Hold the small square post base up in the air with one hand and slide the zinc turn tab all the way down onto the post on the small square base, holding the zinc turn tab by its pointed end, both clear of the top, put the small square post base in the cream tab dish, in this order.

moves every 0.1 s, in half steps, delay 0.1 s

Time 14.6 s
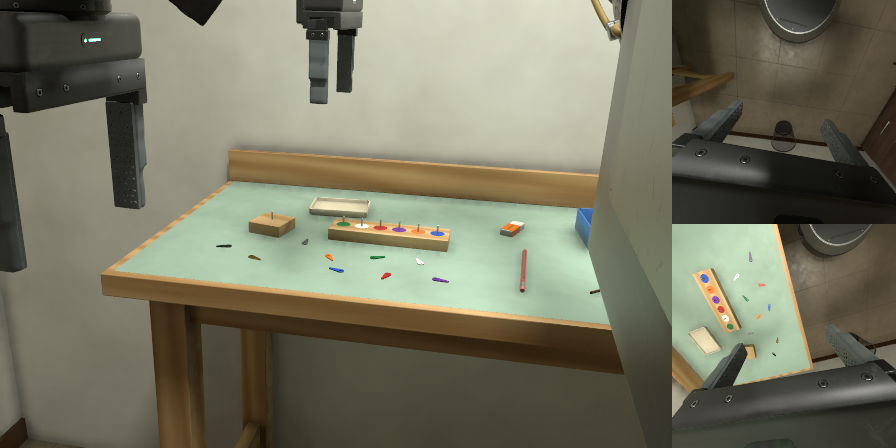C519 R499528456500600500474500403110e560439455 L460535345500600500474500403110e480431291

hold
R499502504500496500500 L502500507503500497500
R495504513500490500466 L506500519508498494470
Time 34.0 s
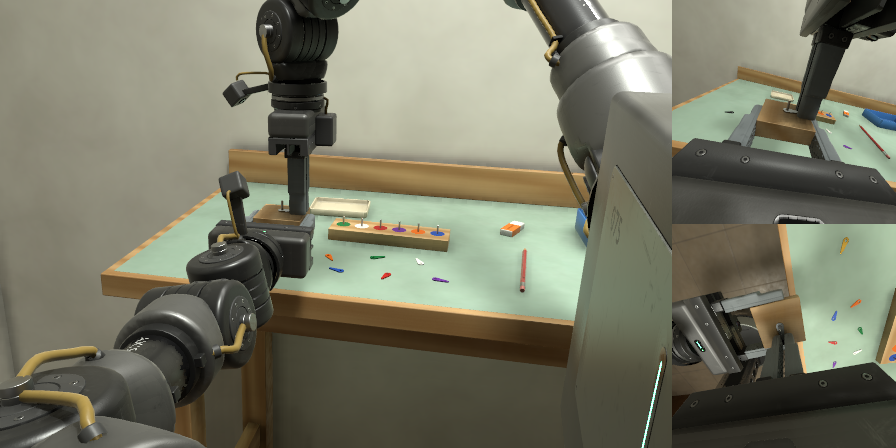C519 R490563441502600500516500599004e548475452 L485566445516500599599500484059e465558314

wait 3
R500502500
hold
hold
R500502500500500500510
hold
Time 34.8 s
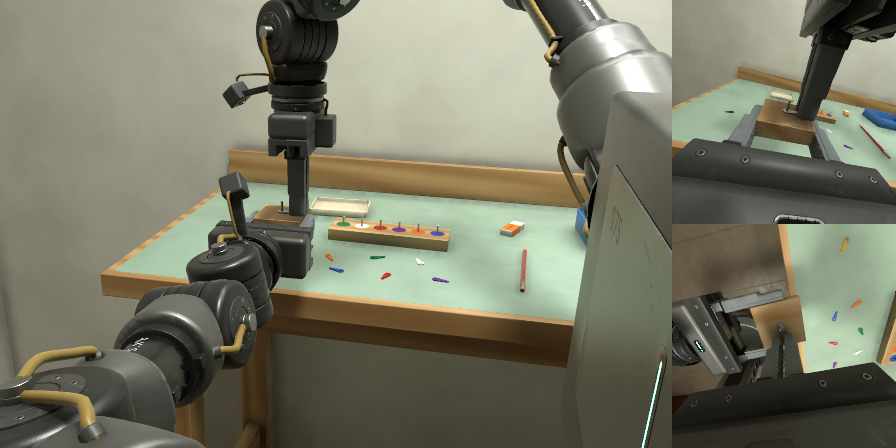C519 R490563441502600500515500599004e548476452 L485566445516500599599500484059e465558314

hold
hold
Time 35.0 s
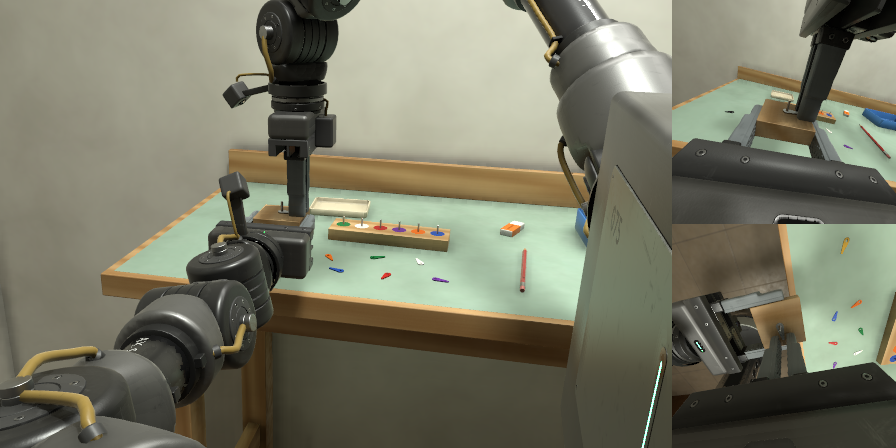C519 R490563441502600500515500599015e548476452 L485566445516500599599500484059e465558314

R500500500501500503540
R498494499501500504540
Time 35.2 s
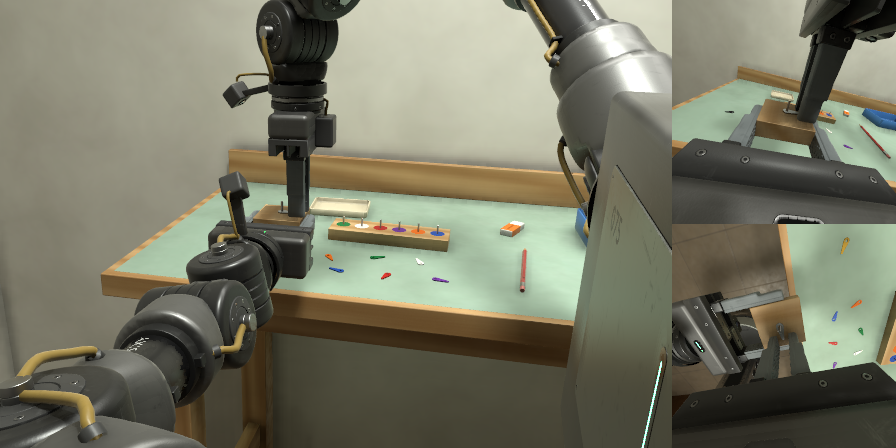C519 R490563441502600500516500599021e548476452 L485566445516500599599500484059e465558314

R492492497502500513540
R483492500505500529529e545522528
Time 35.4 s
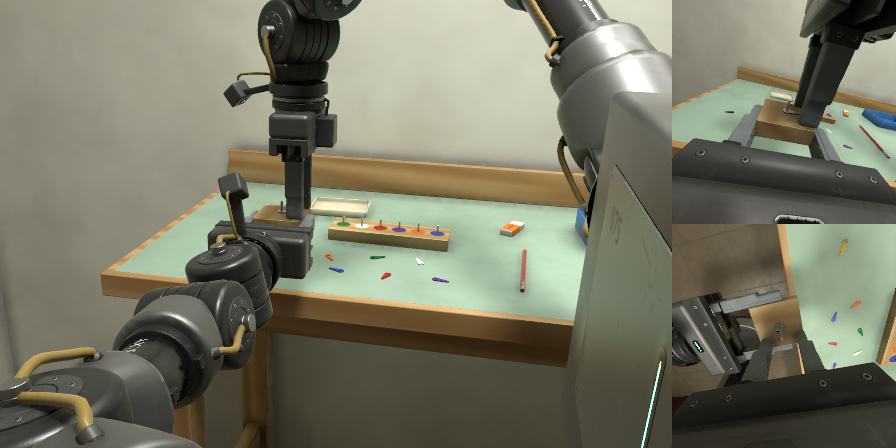C519 R489562441500600500515500599050e550476453 L485566445516500599599500484059e465558314

R478494503507500541500
R475494506507500547500
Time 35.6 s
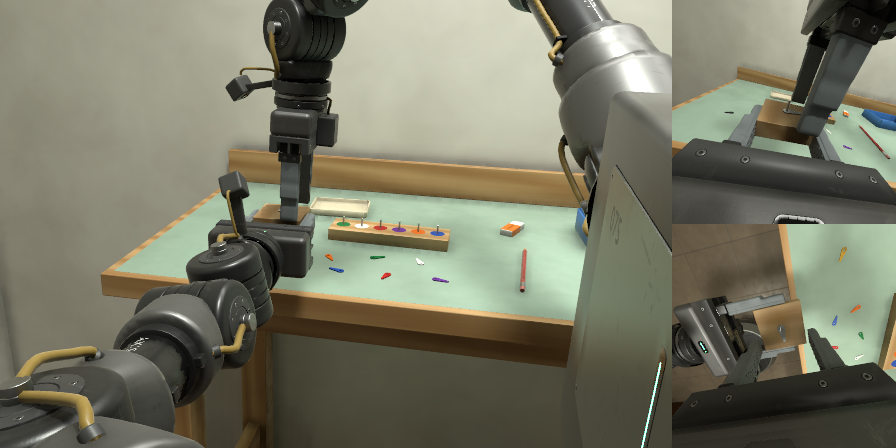C519 R487562441489599502515500599072e556479457 L485566445516500599599500484059e465558314

R478496503505500540500
R485500501503500527500
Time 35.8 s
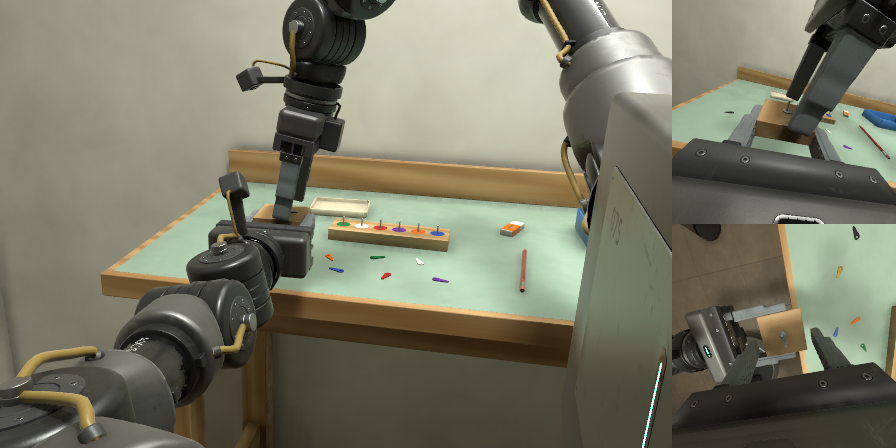C519 R485561442474596504515500599072e561482460 L485566445516500599599500484059e465558314

R492508499
R498518499
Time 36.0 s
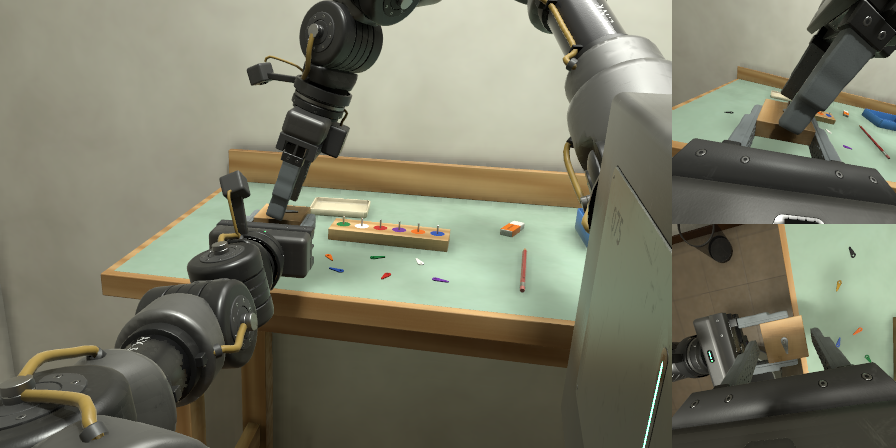C519 R484561442466594505515500599072e563484461 L485566445516500599599500484059e465558314

R500524500
R501524498
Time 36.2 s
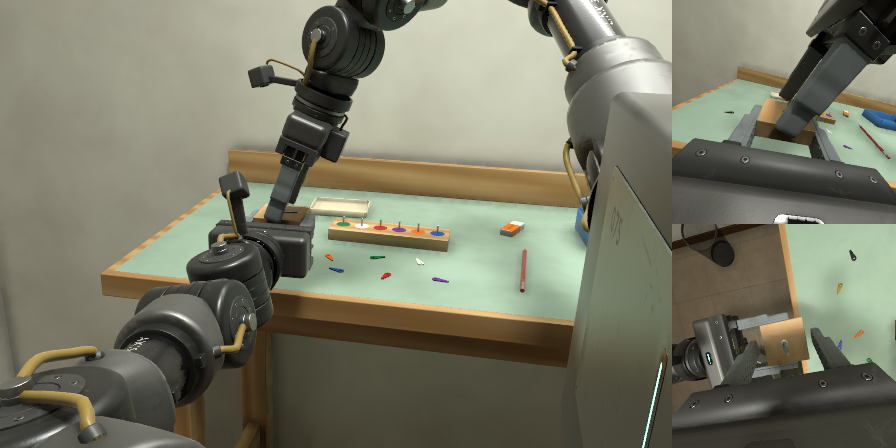C519 R484563442466594505515500599072e562485462 L485566445516500599599500484059e465558314

R500516500500500500475
R501508498
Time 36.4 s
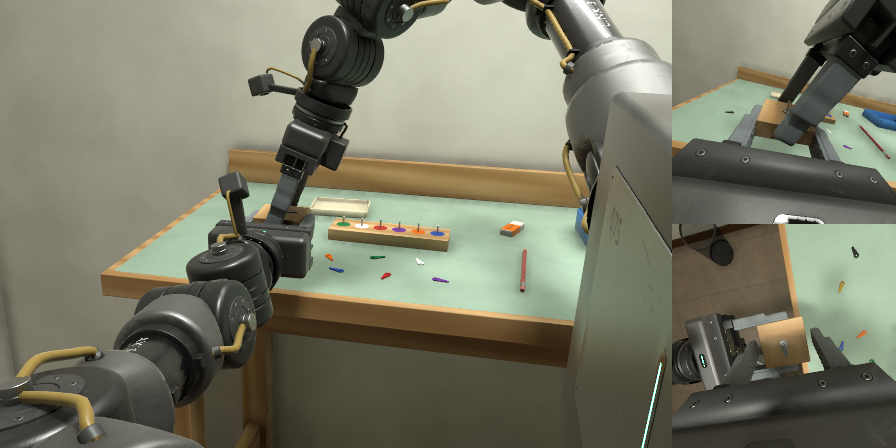C519 R484566442466594505515500599072e562486462 L485566445516500599599500484059e465558314

hold
hold
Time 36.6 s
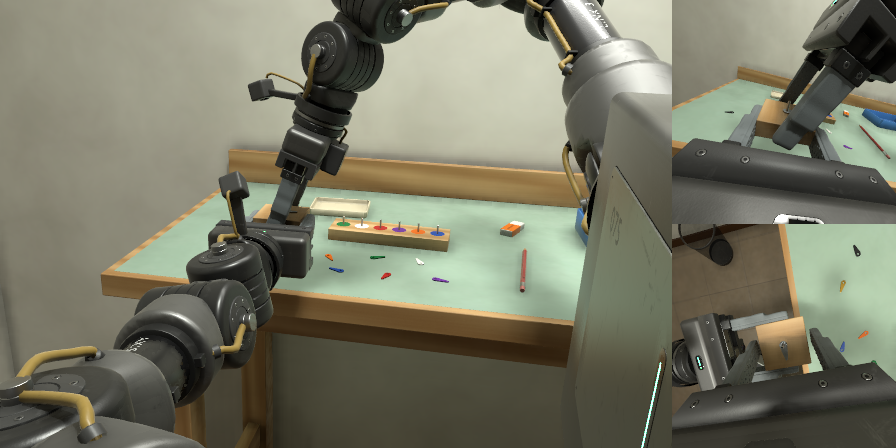C519 R484566442466594505515500599060e562486462 L485566445516500599599500484059e465558314

hold
hold
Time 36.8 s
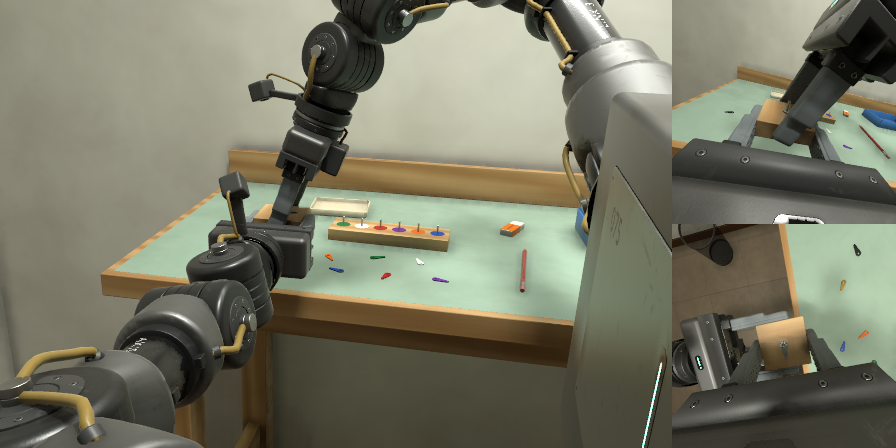C519 R484566442466594505516500599059e562486462 L485566445516500599599500484059e465558314

hold
hold
L500498500500500500517
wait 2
L500500500
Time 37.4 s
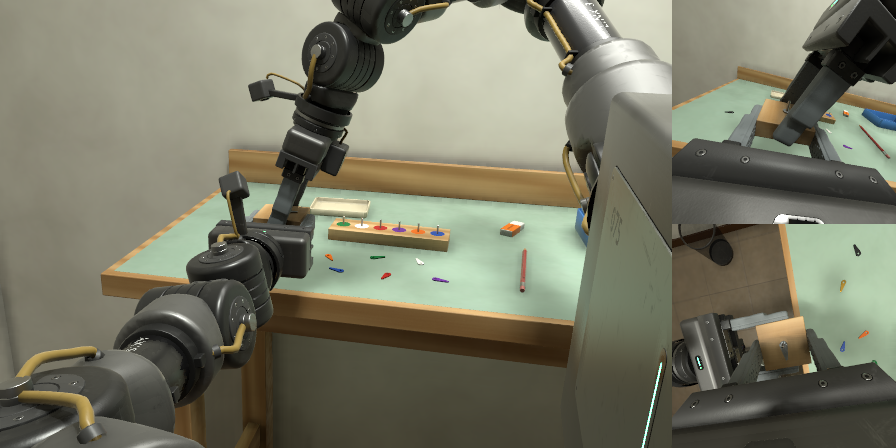C519 R484566442466594505515500599059e562486462 L485566445516500599599500484070e465558314

hold
hold
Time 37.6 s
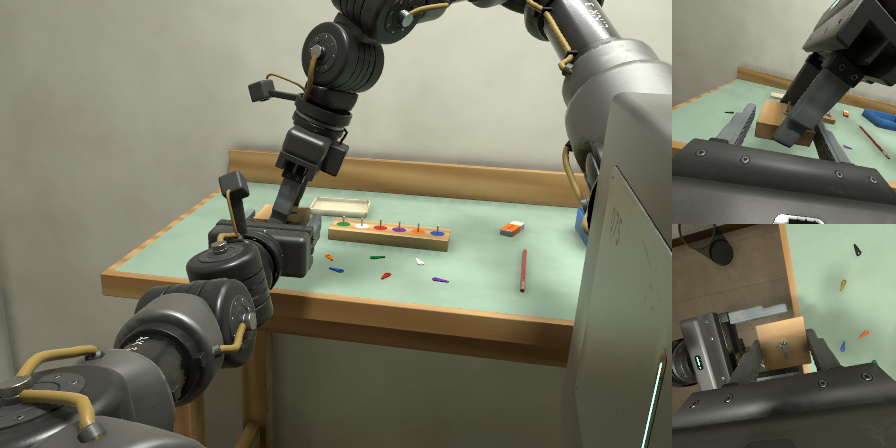C519 R484566442466594505515500599059e562486462 L485566445516500599599500484076e465558314

R500498506 L499500491500500500514
R503498516 L496500475
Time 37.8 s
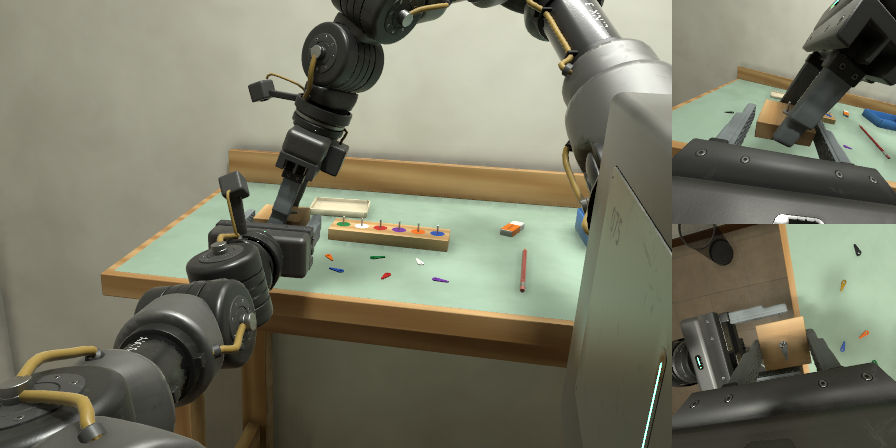C519 R484566442466594505515500599059e562486462 L485566445516500599599500484090e465558314

R506500538500502500500 L493500453
R511500561500504500500 L491500435
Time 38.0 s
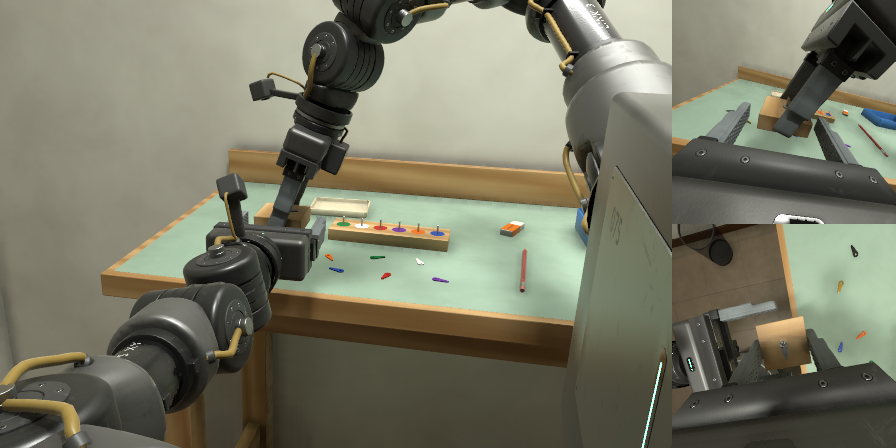C519 R484566445466594505516500599059e563487463 L484566441516500599599500484090e462559310

R514500592500512500500 L490498433
R521498622500524500500e541542523 L491498442
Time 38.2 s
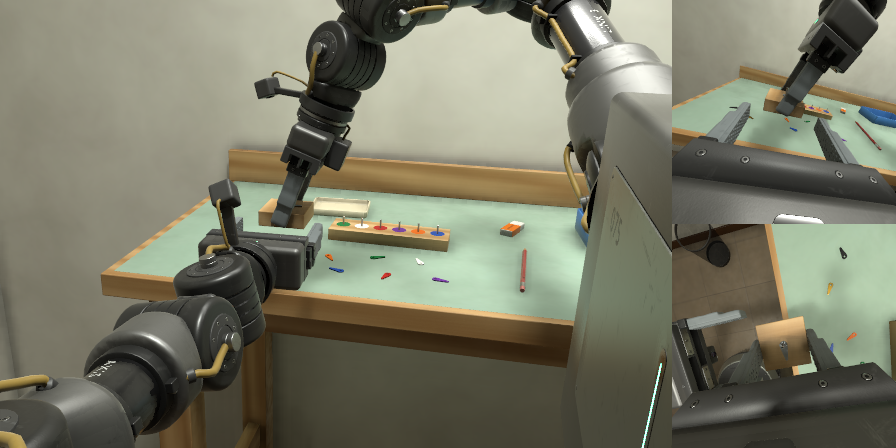C519 R485566453467594506519500598059e567490465 L483566434516500599599500484090e458559304

R524498644502542501500 L496498463
R527500658502558501500 L498500482
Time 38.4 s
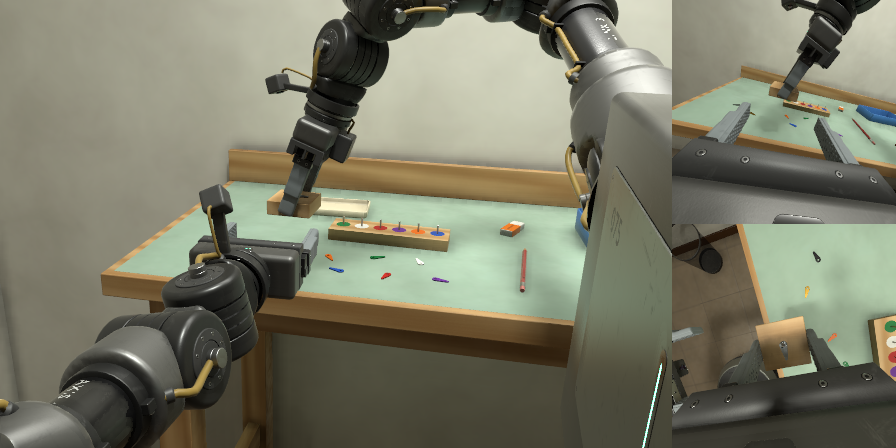C519 R488566467467594509530501595059e571495467 L482566429516500599599500484090e456559300

R529502665503574499500e504500501
R531500666503582499500e485486495
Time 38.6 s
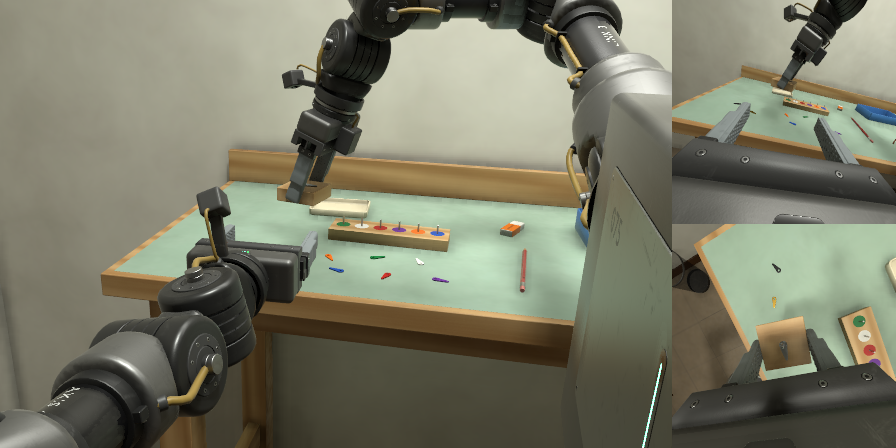C519 R491567482470594516551501586059e572496468 L482566429516500599599500484090e455559299

R533498666503588499500
R536496665503588499500
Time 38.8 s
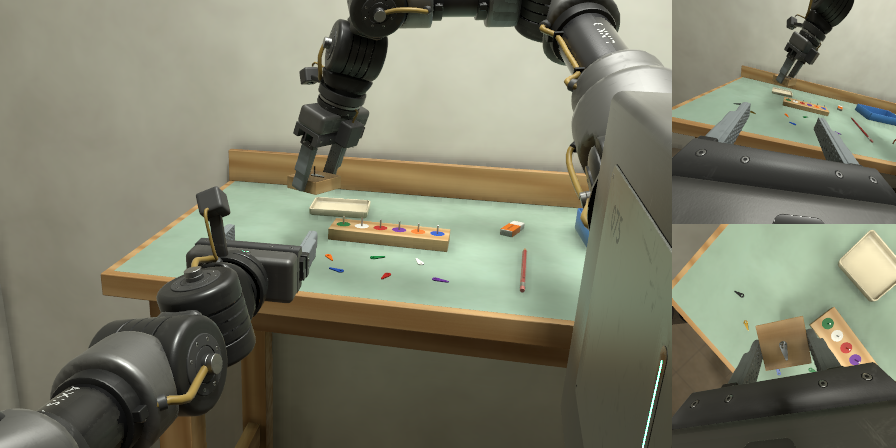C519 R494567498477594524573501568059e569494467 L482566429516500599599500484090e456559299

R534502662502588501500
R534512656503586499500
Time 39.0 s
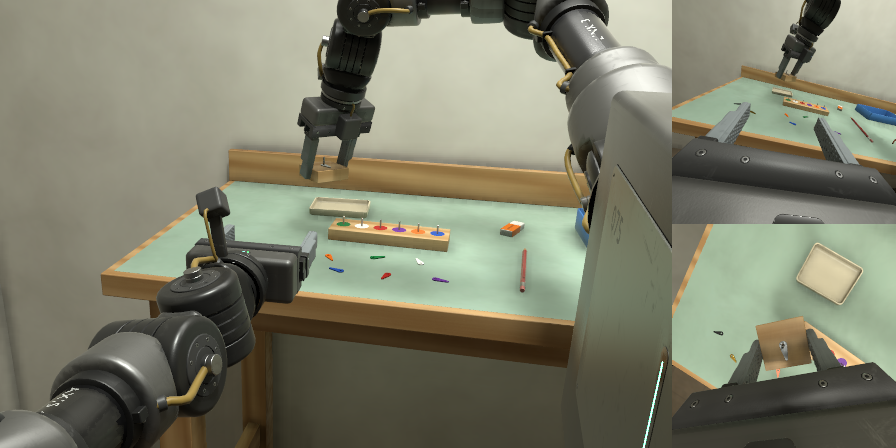C519 R498567514485594529590501544059e562494467 L482566429516500599599500484090e456559299

R530530640504582499500
R523546616504572499500
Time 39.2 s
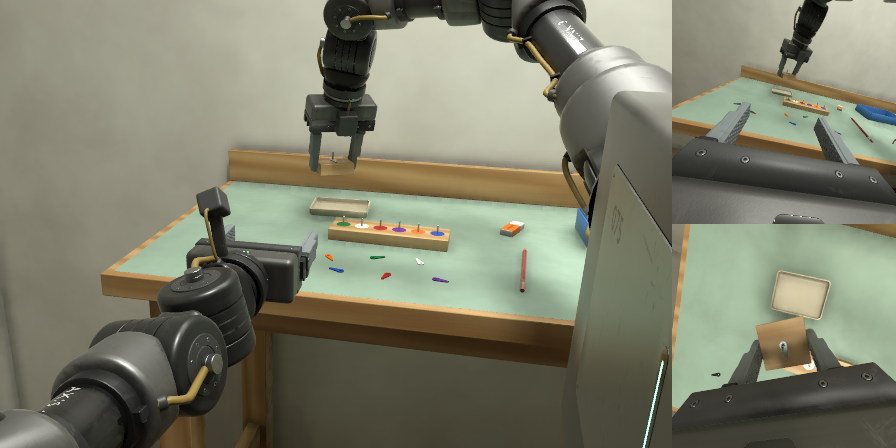C519 R501569528494594532598500517059e552496466 L482566429516500599599500484090e456559299

R518562589504558499500
R511566561502540501500
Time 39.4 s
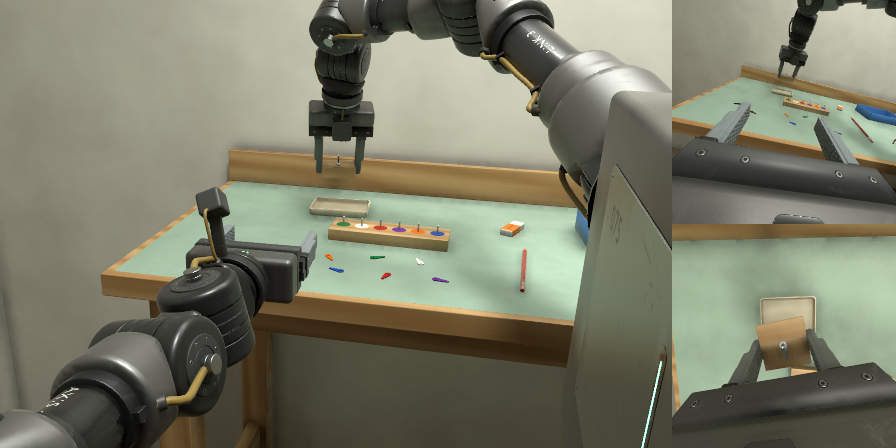C519 R503575538501594533600500497059e542502466 L482566429516500599599500484090e456559299

R507562534502522501500
R502548513502510501500
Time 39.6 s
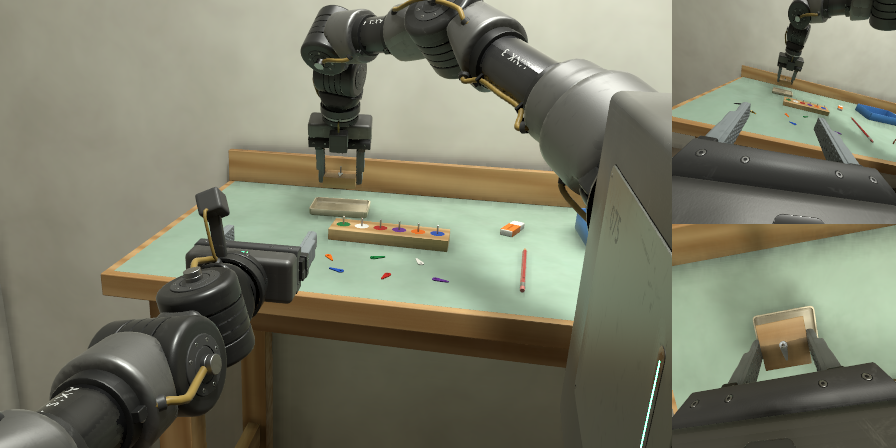C519 R504582542504594533599500488059e536509466 L482566429516500599599500484090e456559299

R499528502
R499512497
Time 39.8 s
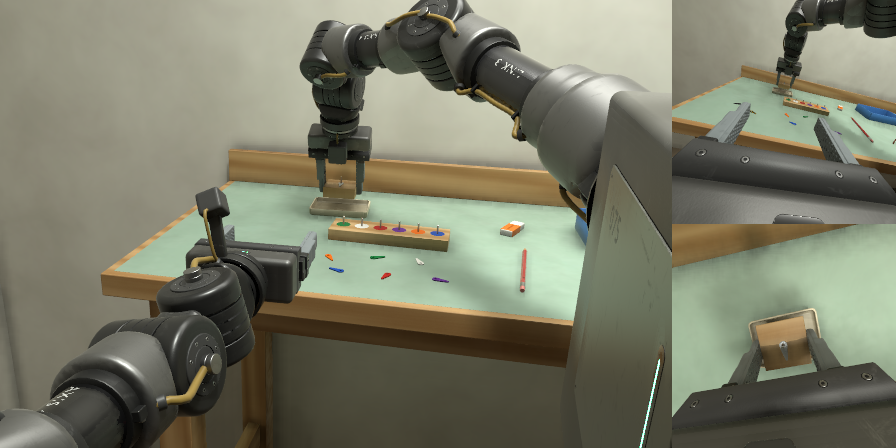C519 R504585542505594534599500486059e536511467 L482566429516500599599500484090e456559299

hold
hold
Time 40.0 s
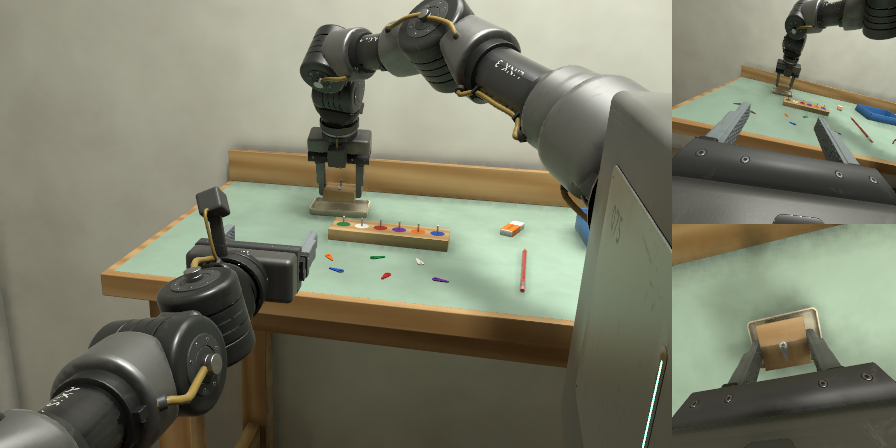C519 R504586542505594534599500486059e536511467 L482566429516500599599500484090e456559299

hold
R500504500
R502512501
